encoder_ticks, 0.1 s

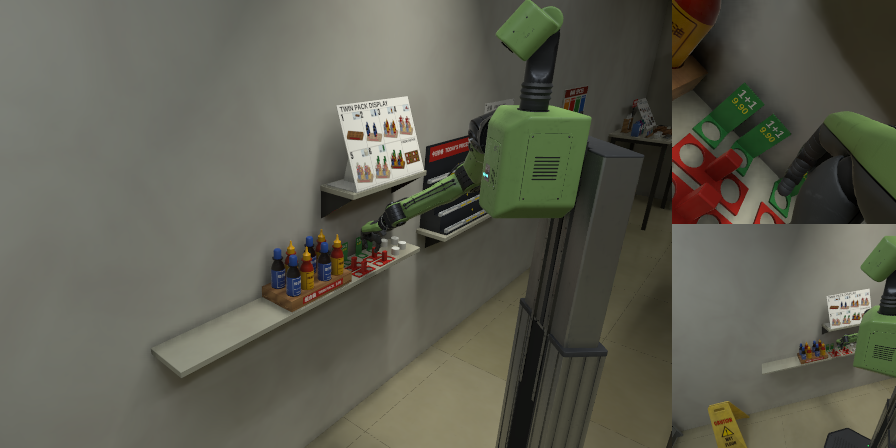R joints -24 53 78 -40 69, 313 -630 88, -7 -28 -96, 72 -68 14, 18, tips 15 23 124, 15 67 125, 6 44 74, -10 40 66. Torso joints 896. Base. Camera 559 1091 844, -6 -93 -36, -100 6 2
1779,2655,2931,1596,2828,18,15,23,124,15,67,125,6,44,74,-10,40,66,896,0,0,2048

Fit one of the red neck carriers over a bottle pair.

1720,2683,2845,1742,2927,6,16,28,123,16,62,124,6,44,73,-10,40,65,896,0,0,2048
